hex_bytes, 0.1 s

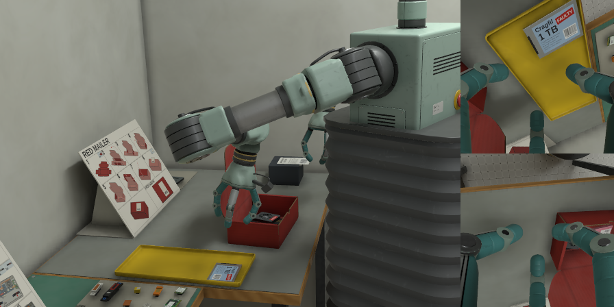R 253 570 1864, -16 97 -18, -71 -24 -67, 38, tips 0 -27 146, 23 13 147, -23 14 146. L -26 603 1486, -25 97 -5, -19 -10 -98, 70, tips 0 43 146, 37 -22 146, -37 -22 146. Base. Camera 1520, -1 28 96, 100 5 0

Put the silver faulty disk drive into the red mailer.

800800800800800800BB58008008008008008008008008007E185B88774A86D848826800800800800800800800800800800800800
